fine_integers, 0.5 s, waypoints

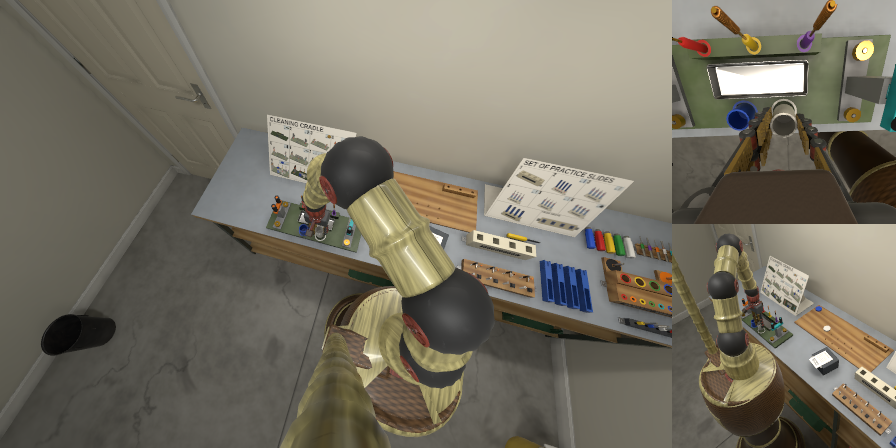R 357 395 84, 0 0 -100, 4 -100 0, 38. Base. Camera 33 218 1016, 37 12 -92, 31 -95 0
35686,39495,8359,31408,639,15,3808,0,0,0

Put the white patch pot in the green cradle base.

35543,39486,7138,31441,635,65,3222,22,18,-1
